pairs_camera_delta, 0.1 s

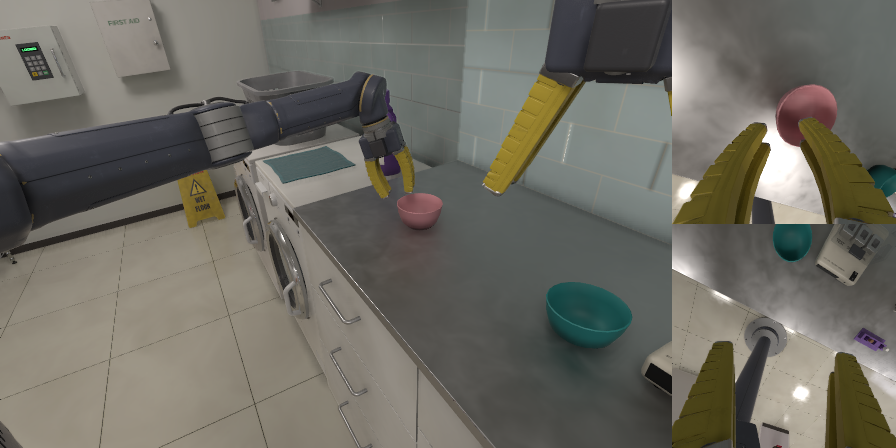R 204 -14 293, 10 86 50, 72 28 -64, 110. L 152 -82 895, 36 85 39, 88 -18 -44, 39. Camera 1379, -10 -86 -49

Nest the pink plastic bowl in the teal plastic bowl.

L: position x=+0 y=+0 z=+1 rotation rx=+0.1 ry=+0.0 rz=+0.0 grip=-1
